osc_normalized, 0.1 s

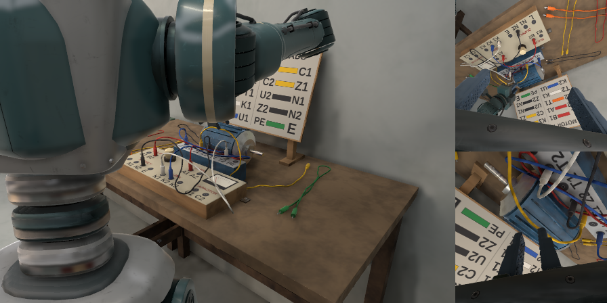R 527 -198 172, 64 -28 -72, -19 84 -50, 20. L 421 182 401, 32 -42 -85, 95 19 26, 110. Base. Camera -429 -255 456, 93 4 -37, 4 -100 0

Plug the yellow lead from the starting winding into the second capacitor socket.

[-0.009, -0.105, -0.002, -0.114, 0.044, 0.138, 0.63, 0.000, 0.000, 0.000, 0.000, 0.000, 0.000, -1.00, 0.000, 0.000, 0.000]
